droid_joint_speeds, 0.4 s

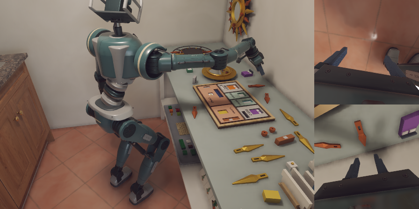R joints 90 48 -89 51 -114 68 50, 653 -526 904, 39 -35 -85, 68 73 1, 43. L joints 9 28 -108 31 -143 2 -112, 95 375 295, -1 1 -100, 0 -100 -1, 110. Torso joints 307. Base. Camera -678 -975 1532, 58 59 -56, 69 -72 -4

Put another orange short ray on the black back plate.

[-0.21, -0.30, 0.10, -0.70, 0.30, -0.03, -0.42, 0.61, 0.00, 0.00, 0.01, 0.00, -0.01, 0.00, 0.00, 0.00, 0.000, 0.000, 0.000, 0.000]
